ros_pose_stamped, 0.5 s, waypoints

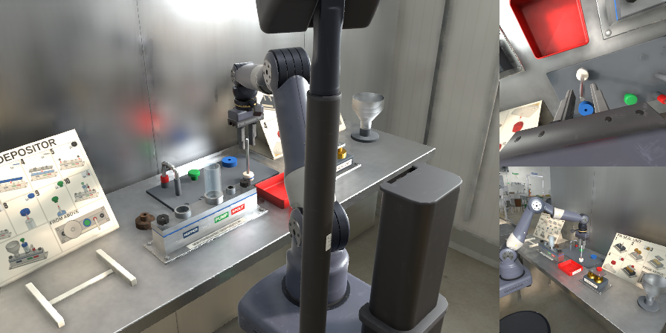R 538 -211 1041, 0 0 -100, 1 100 0, 32. Base. Camera -495 692 1647, 67 -59 -45, -67 -74 -2
pose: {position: {x: 0.5383, y: -0.2105, z: 1.0409}, orientation: {x: -0.005, y: -1.000, z: 0.002, w: 0.000}}
gripper: {position: 0.0320}
base: {forward: 0.0000, left: 0.0000, turn_left: 0.000}

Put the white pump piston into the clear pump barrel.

pose: {position: {x: 0.5386, y: -0.2105, z: 1.0406}, orientation: {x: -0.005, y: -1.000, z: 0.002, w: 0.000}}
gripper: {position: 0.0000}
base: {forward: 0.0000, left: 0.0001, turn_left: 0.000}
